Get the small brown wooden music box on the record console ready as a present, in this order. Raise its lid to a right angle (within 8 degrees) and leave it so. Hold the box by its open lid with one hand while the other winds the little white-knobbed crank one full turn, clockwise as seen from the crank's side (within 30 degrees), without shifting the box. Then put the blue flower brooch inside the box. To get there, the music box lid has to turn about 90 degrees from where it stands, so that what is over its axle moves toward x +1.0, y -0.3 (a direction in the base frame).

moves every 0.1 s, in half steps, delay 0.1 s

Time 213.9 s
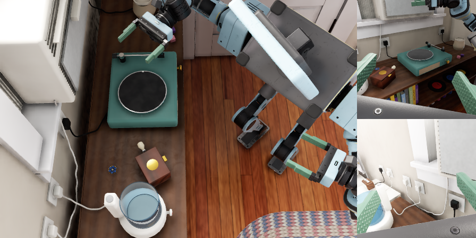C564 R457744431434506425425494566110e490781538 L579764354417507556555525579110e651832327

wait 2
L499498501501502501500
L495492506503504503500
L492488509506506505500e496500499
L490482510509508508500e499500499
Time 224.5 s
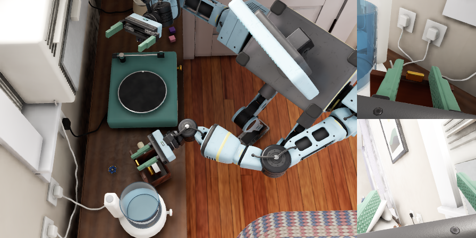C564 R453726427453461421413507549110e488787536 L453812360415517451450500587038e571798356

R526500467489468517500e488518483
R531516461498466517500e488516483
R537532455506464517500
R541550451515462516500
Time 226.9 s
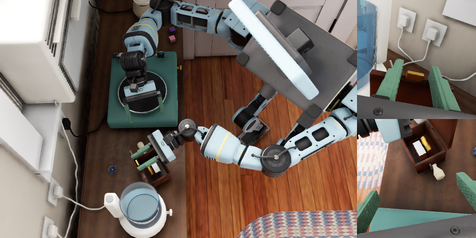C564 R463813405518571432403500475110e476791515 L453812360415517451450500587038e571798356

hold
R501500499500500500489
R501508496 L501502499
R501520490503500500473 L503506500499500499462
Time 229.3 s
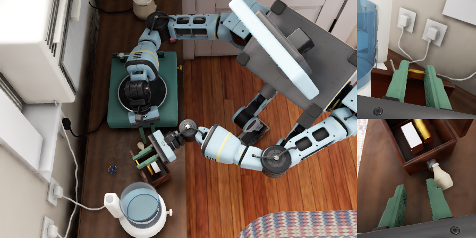C564 R463837392516579440404500474030e472799500 L454812360415517451450500587023e571799356

R478494488
R478500488
R478504488
R480510489
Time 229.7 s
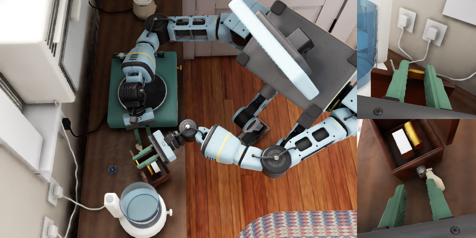C564 R459837389516579440404500474030e472798497 L454812360415516451450500587023e571799356

R483512489
R484516491504500501500
R487518493509500503500
R490522496517502505500
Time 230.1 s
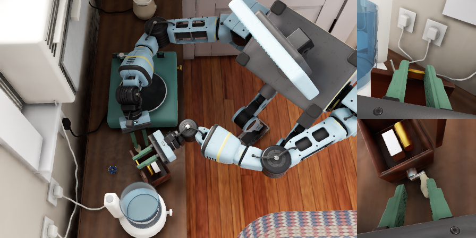C564 R455839388516580442404500474030e471799493 L454812360415516451450500587023e571799356

R494526497524502506500
R500528500527500506500
R504526504524500506500
R510522507520500505500
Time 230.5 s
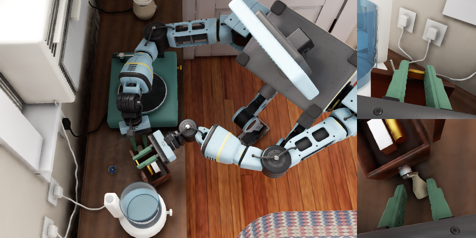C564 R454844387511589456403500474030e471798486 L454812360415517451450500587023e571799356

R513518507513500504500
R514514508
R516512509501500499500
R507508504
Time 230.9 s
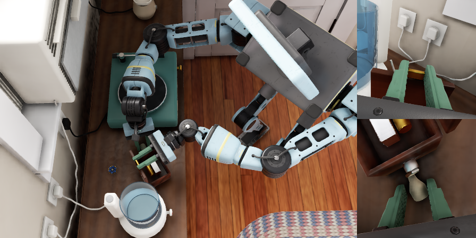C564 R457847389509593463403499474030e471798484 L454812360415516451450500587023e571799356

R497506497
hold
hold
hold
